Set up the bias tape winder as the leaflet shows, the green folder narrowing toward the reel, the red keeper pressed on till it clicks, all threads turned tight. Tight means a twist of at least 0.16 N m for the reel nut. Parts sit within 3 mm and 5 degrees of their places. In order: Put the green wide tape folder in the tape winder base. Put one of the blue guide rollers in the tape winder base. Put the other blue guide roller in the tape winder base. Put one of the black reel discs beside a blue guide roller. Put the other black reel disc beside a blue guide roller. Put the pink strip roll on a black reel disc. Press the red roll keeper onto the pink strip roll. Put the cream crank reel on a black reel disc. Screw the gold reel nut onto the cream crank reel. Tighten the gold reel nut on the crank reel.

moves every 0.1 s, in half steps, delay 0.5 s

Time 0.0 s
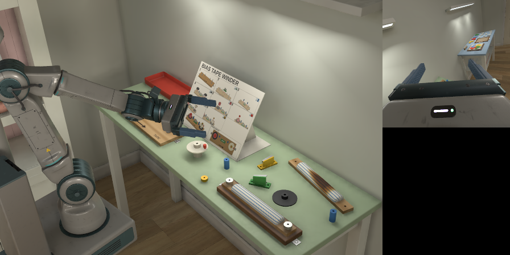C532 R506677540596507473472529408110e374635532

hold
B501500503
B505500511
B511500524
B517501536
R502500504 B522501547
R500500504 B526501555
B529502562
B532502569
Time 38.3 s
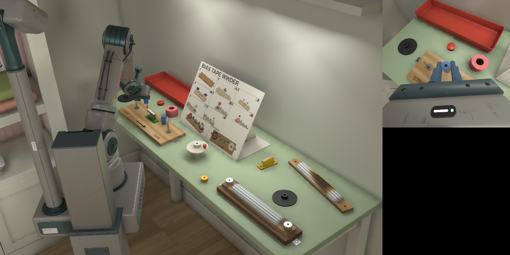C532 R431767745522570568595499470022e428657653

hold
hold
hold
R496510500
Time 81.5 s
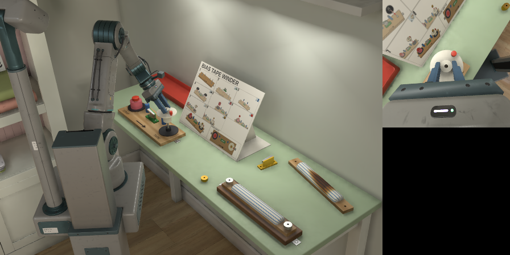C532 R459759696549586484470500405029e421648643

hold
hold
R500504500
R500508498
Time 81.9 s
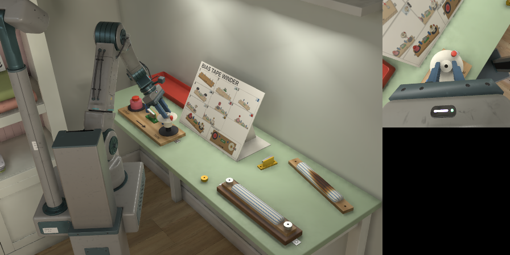C532 R459765696549586484470500405029e422650646

R500510498
R500512500
R500514500
R500514500
R500514500
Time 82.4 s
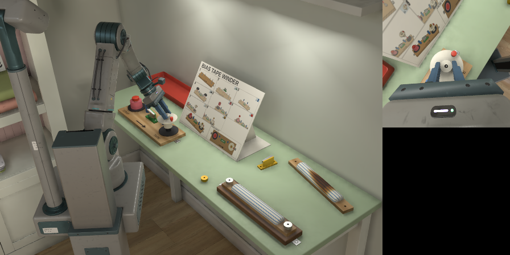C532 R459766696549586485470500405029e422650646

R500514500
R500510500
hold
hold
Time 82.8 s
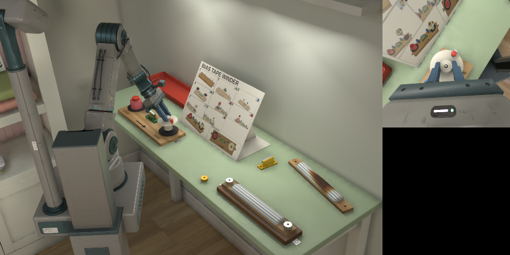C532 R459769696549586484470500405029e422652648

R500506500498500500517
hold
hold
hold
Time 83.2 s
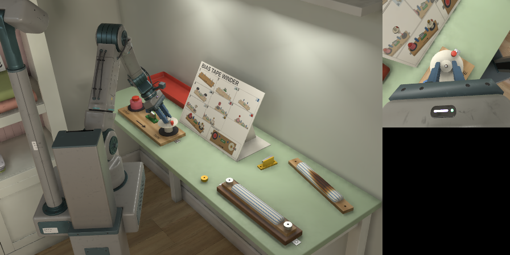C532 R459770696550585485470500405029e422653649

R502488496502500502500
R504464490
R515450467502502506503
R528456439502502512500
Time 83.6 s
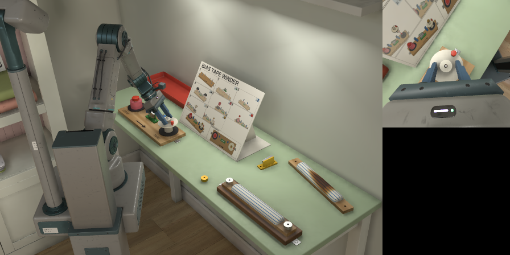C532 R459771696550585484470499405046e422653650

R539472419504504514503
R541486411505504516500
R541498409505504516500
R541506409505504516500
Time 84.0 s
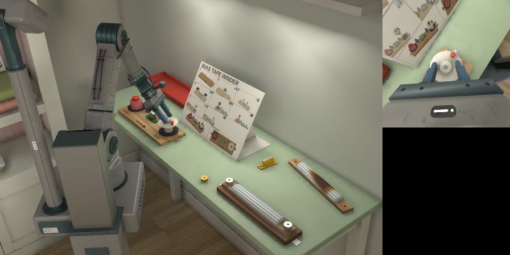C532 R460766694549586485470500405047e422649643

R541510409505504516500
R541514409505504516500
R543518410507504516503
R541522411507504516500
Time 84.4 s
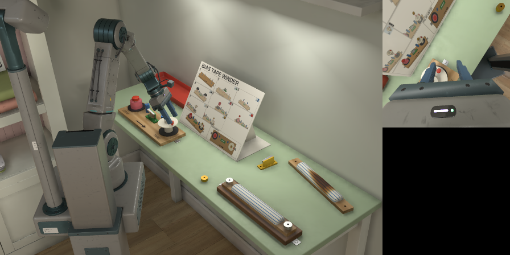C532 R468761677539591487467500405052e426641628

R541526411505504516500
R539528413505504516500
R541530415507504516500
R541532415506504514500
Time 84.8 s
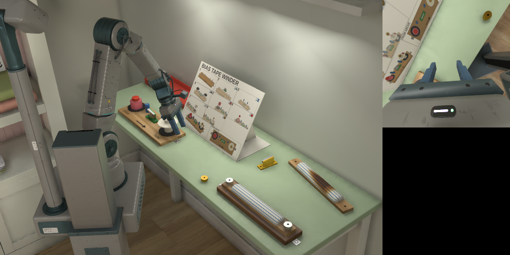C532 R477764657527596489465500406052e430638617

R539534415504504514500
R539536417504504514500
R535532425506502512500e560522444
R528526437504502510500
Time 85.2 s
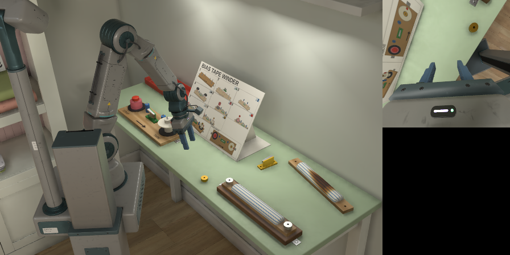C532 R486769638515599493462500408055e439639610

R517516457502502508500
R507506484
R502500496
hold
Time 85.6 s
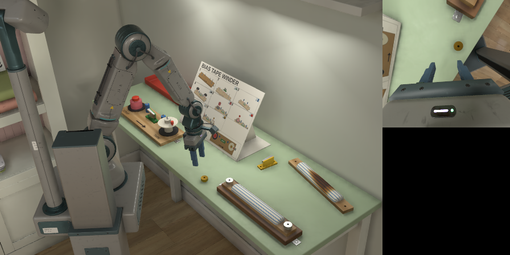C532 R495777620504600498459500409055e452643599

R500500500
hold
hold
R496514496500500500497
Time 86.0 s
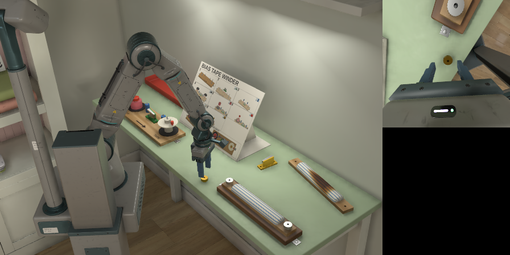C532 R498780612500600500458500409055e456645595

R492528492500500500491
R494536494
R496534498500500500492
R498522500
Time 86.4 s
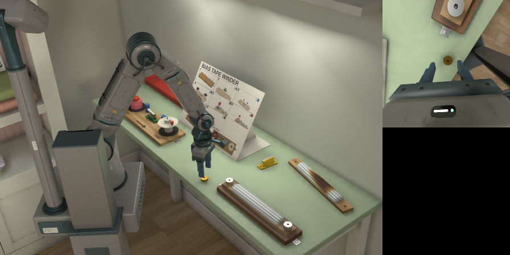C532 R498780612500600499458500409055e456645595

R500508500
R500502498
hold
R500500500
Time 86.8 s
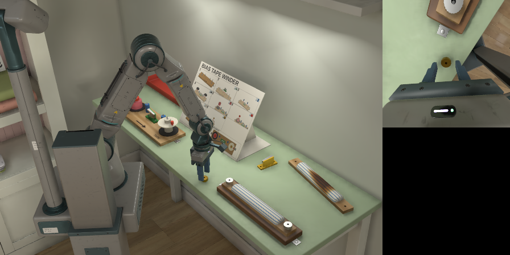C532 R497786611500600500458500409037e461648596

R500500502500500500477
hold
hold
hold
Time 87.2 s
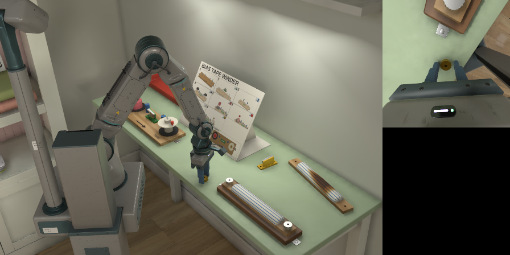C532 R497788611500600499458500409038e462649596

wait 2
R492474494502498500500
R482446491502492502500
R459432485502482506500
R439432486502472512500
R428436496502466512500
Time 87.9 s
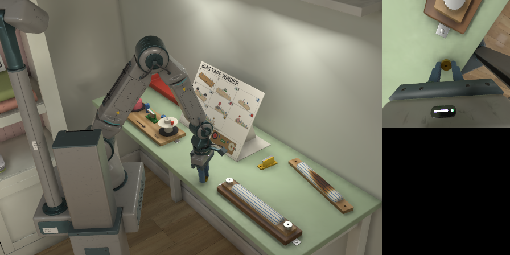C532 R497788611500600499458500409026e462649597

R422438509502464512500
R423442525502464510500
R423446537500464508500
R428452551500464506500
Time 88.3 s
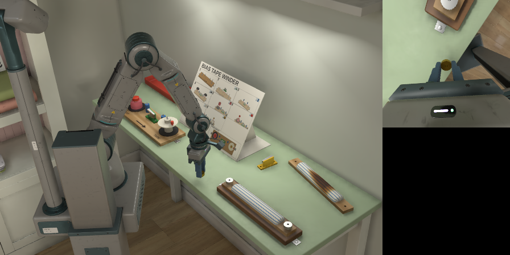C532 R491777609497600501467500406026e448641590

R430454562500464504500
R438458572500464502500
R445464580500464502500
R453470588502464502500
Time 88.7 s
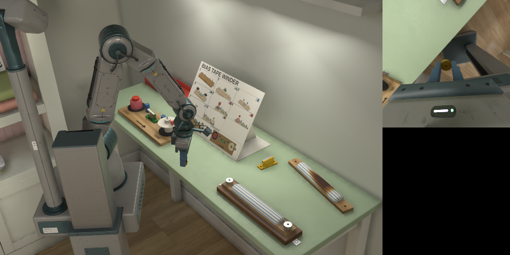C532 R474763612490600500493500400026e429634592

R459474591502464500500
R467480595502464498500
R475484597504464496500
R485490595504464496500
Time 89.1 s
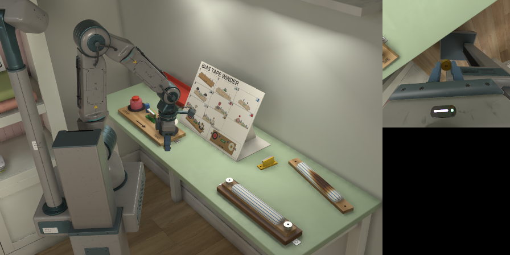C532 R460754626489599497520499402026e413632596

R493496592504464496500
R501502590504466498500
R507506586504466498500e577520531
R513510580506464496500e573524533
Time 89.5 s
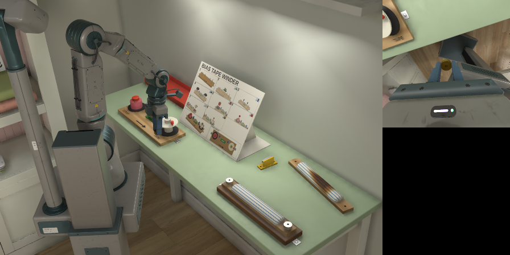C532 R452749645491599494546499411026e415632598

R517512575506464496500
R520516571504464496500
R524520565504464498500
R528524559504464498500
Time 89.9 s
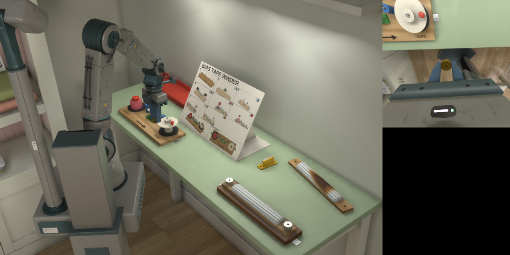C532 R451748665495600495568499426026e430635605

R528526553504466498500
R522526543504470498500
R513522532504476500500
R505512518502486500500
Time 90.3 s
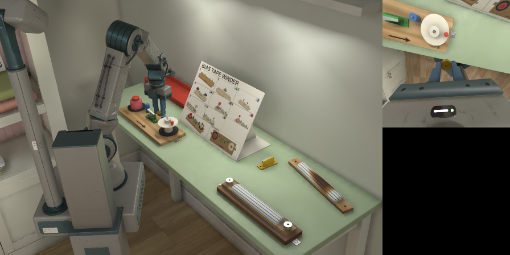C532 R455751681499600497585499448026e444642613

R500504506e514510502
Re510506496
hold
hold
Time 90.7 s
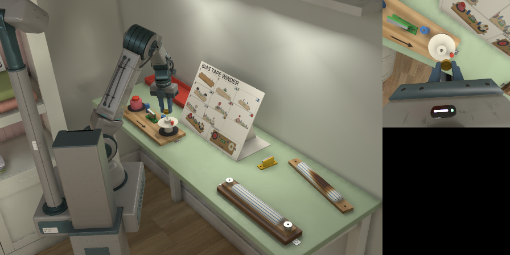C532 R460757692500600499595500470026e453648620

hold
R494502510
R491506518
R491512516
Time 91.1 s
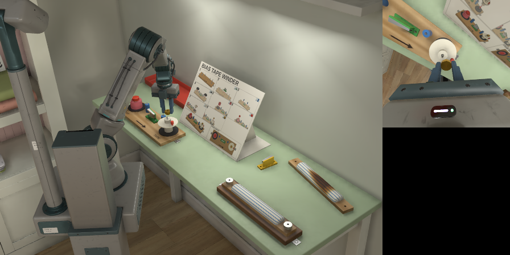C532 R460758693500600500596500474026e455650620

R494518508
R498518502
R500514502
R500512500
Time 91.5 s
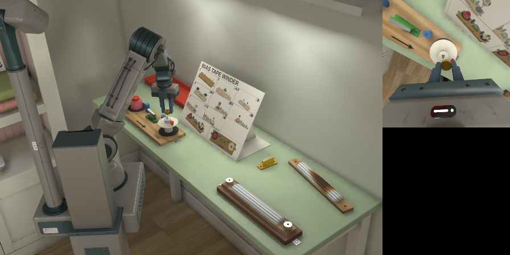C532 R459759695500600500596500473026e455651622

R500512500
R500512500
R500510500
R500506500
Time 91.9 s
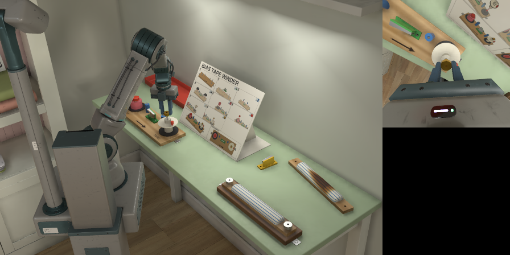C532 R458762696500600500596500473026e456652624

R500504498
hold
hold
R500504500500512500500
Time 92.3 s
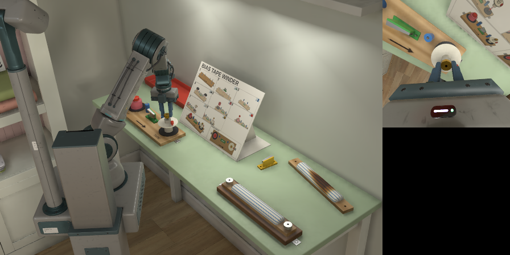C532 R458765696500600500596500473026e457654625

R500502500500530500500
R500502500500560500500
R500502500500590500500
R500500500500604500500
R500500500500606498500
